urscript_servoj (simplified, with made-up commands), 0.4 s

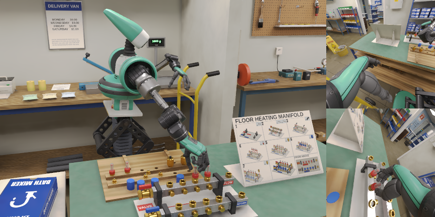R joints 40 43 96 81 -6 -106 -74, 121 -767 148, 0 0 -100, 87 -49 0, 19, tips 15 30 125, 24 64 125, 6 64 125, -10 40 66, -22 39 60. L joints 45 45 -33 129 89 -76 27, 336 22 263, -39 -38 -84, -66 75 -3, 96, tips 15 12 123, 21 -106 124, 4 -106 125, -13 -107 122, -28 -104 102. Torso joints 296. Base. Camera -313 -1709 724, 29 90 -31, 95 -30 1
right: servoj([0.7051, 0.7454, 1.6820, 1.4144, -0.0994, -1.8486, -1.2912])
right: rq_move(204)
right: set_thumb([0.015, 0.030, 0.125])
right: set_index([0.024, 0.064, 0.125])
right: set_middle([0.006, 0.064, 0.125])
right: set_ring([-0.010, 0.040, 0.066])
right: set_little([-0.022, 0.039, 0.060])
left: servoj([0.7864, 0.7838, -0.5771, 2.2459, 1.5519, -1.3244, 0.4635])
left: rq_move(0)
left: set_thumb([0.015, 0.012, 0.123])
left: set_index([0.021, -0.106, 0.124])
left: set_middle([0.004, -0.106, 0.125])
left: set_ring([-0.013, -0.107, 0.122])
left: set_little([-0.028, -0.104, 0.102])
set_torso([0.296])
set_base([0.000, 0.000, 0.0000])

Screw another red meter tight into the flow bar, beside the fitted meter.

right: servoj([0.7182, 0.7168, 1.6754, 1.4578, -0.1209, -1.8202, -1.2387])
right: rq_move(255)
right: set_thumb([0.015, 0.038, 0.125])
right: set_index([0.024, 0.055, 0.125])
right: set_middle([0.006, 0.056, 0.125])
right: set_little([-0.021, 0.039, 0.060])
set_base([0.000, 0.000, 0.0003])
